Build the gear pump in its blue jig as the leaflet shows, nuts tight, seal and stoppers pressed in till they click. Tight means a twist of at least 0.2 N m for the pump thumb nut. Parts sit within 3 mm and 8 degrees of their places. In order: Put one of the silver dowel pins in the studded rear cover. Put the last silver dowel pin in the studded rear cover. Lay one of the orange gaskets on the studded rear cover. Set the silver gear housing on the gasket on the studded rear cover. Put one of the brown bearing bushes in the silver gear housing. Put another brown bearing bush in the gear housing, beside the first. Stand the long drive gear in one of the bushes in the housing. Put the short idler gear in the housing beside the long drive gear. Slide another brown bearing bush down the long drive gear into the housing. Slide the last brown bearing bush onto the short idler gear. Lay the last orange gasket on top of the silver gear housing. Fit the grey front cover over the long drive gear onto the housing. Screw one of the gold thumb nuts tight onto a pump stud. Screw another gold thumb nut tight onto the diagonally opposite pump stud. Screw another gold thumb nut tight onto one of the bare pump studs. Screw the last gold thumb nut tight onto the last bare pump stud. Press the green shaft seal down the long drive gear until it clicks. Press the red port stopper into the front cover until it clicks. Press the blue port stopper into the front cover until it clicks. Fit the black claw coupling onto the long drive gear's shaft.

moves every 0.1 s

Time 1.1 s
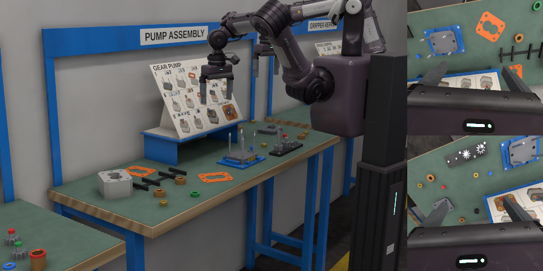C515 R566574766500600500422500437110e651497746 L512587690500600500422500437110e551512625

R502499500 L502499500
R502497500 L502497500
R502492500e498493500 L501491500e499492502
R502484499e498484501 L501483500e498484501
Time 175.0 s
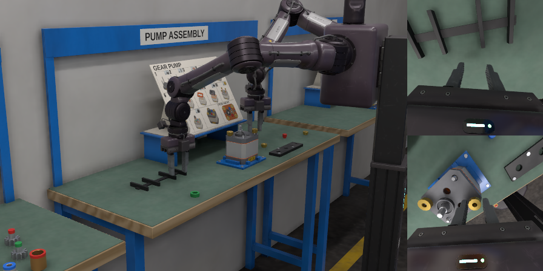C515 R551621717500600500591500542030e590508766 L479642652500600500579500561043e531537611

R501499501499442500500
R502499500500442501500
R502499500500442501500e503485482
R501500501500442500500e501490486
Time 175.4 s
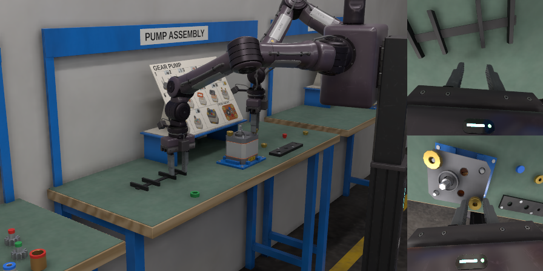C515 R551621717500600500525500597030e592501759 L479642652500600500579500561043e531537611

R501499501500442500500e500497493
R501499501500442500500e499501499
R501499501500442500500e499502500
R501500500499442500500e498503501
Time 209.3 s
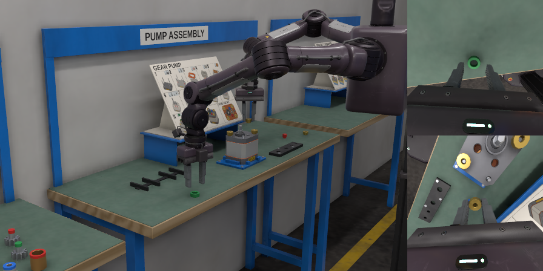C515 R545615734501600500400501495025e611520758 L494642624500600500579500561043e546537583

R484504475500493501500
R489503484500495501500
R495501492
hold
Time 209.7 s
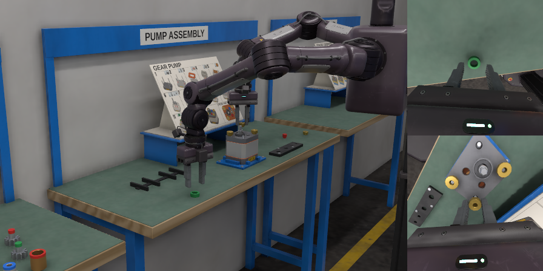C515 R539617726500600501401500488025e605521750 L494642624500600500579500561043e546537583

hold
hold
hold
hold
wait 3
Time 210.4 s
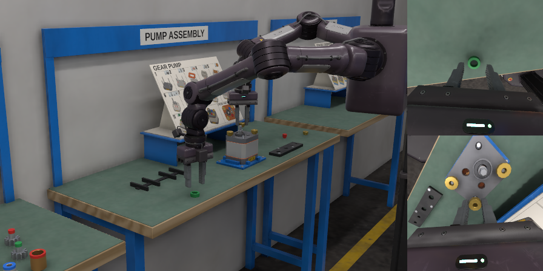C515 R539617726500600500401500488025e605521750 L494642624500600500579500561043e546537583

R503499502
hold
hold
hold
R501502500
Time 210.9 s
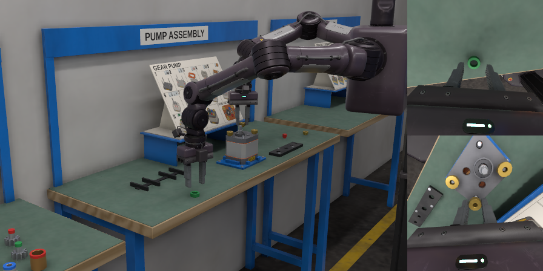C515 R539617727500600500401500488025e606521751 L494642624500600500579500561043e546537583

R500505500499499500500
R501506500
R502505500
R502504500
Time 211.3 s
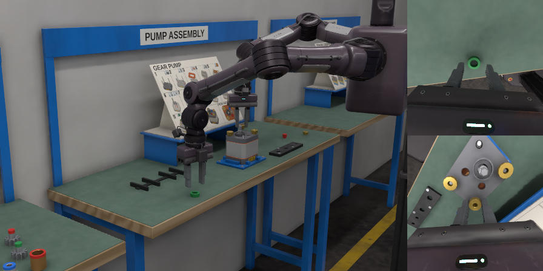C515 R539619726500600500401500487025e605523750 L494642624500600500579500561043e546537583

R502504500
hold
hold
R502500500500524500500
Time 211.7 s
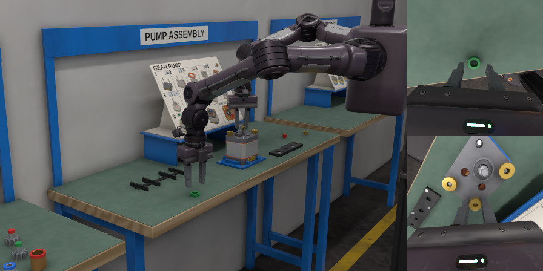C515 R539620726500600500401500487025e605523750 L494642624500600500579500561043e546537583

R502500500500547500500
R502500501499555500500
R502500501499556500500e499510502
R502500501500555500500e498503498
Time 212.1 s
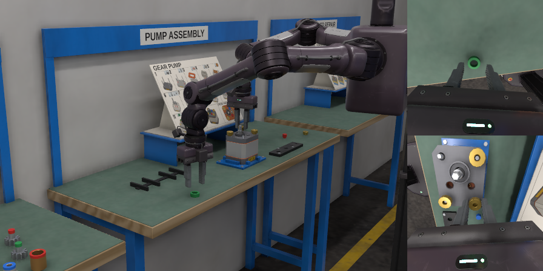C515 R539620726500600499420500560025e605528753 L494642624500600500579500561043e546537583

R502500501500555500500e498500497
R502500501500556500500
R502500501500556500500e498504498
R502500501499556500500e498500497
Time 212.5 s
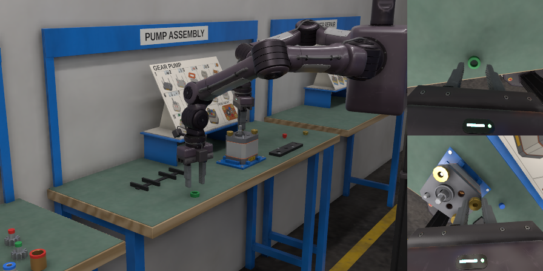C515 R539620726499600500491500600025e605528753 L494642624500600500579500561043e546537583

R502500501499555500500e498500497
R502500501499555500500e498500497
R502500501499555500500
R502500501500556500500e497505497
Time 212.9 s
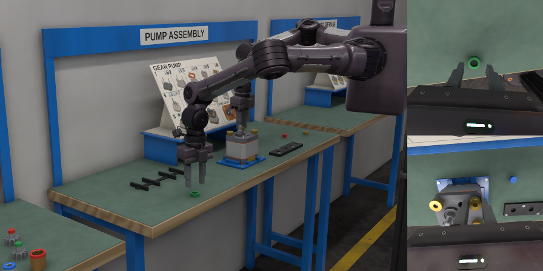C515 R539621726499600500568501574025e606529753 L494642624500600500579500561043e546537583

R502500501499556500500e497498495
R502500501499555500500
R502500501500555500500e497502496
R502500501500556500500e497498495
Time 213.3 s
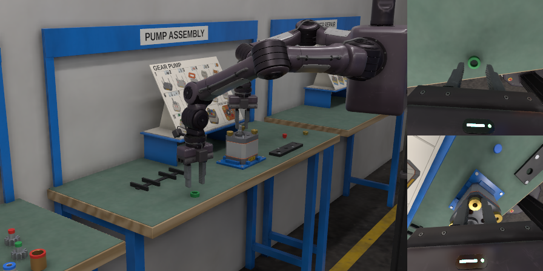C515 R539621726499600500600501498025e606528753 L494642624500600500579500561043e546537583

R502500501500556500500e498501497
R502500501500555500500e498502497
R502500501499555500500e497499495
R502500501499556500500
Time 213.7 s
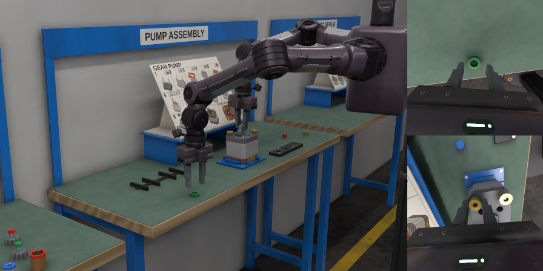C515 R539621726499600500566501424025e605528753 L494642624500600500579500561043e546537583

R502500501499556500500e497504497
R502500501499556499500e497499495
R502500500500555499500e497500495
R502500500500555500500
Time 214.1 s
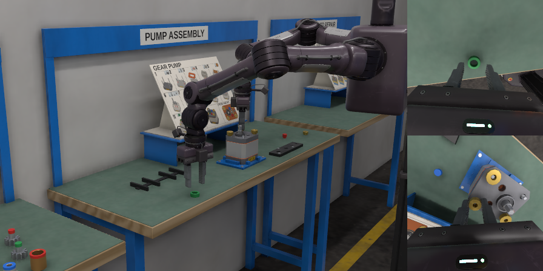C515 R539621726500600500487500401025e605528752 L494642624500600500579500561043e546537583

R502500500499552500510
R502500501499532500506e499507500
R502500501500511500500
hold
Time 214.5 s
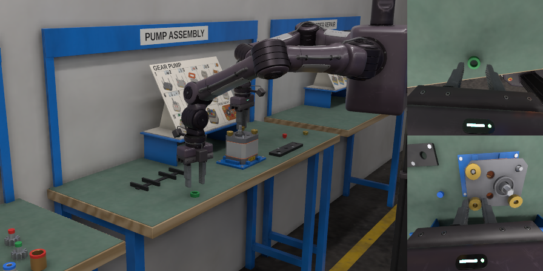C515 R539621726500600500441500419025e605531753 L494642624500600500579500561043e546537583

hold
hold
hold
hold
